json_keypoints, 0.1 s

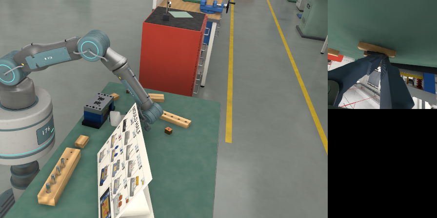R 524 181 19, -57 56 -59, -71 -70 2, 4. Base. Camera 906 -1093 924, -14 83 -53, 97 23 11
{"arm": {"points": [593.2, 112.8, 90.7, 532.9, 189.0, 19.1, 515.8, 172.1, 19.7]}, "base": [0.0, 0.0, 0.000]}

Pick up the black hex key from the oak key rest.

{"arm": {"points": [593.3, 113.8, 100.1, 531.7, 187.7, 27.6, 517.3, 173.5, 28.2]}, "base": [0.1, 0.0, 0.000]}
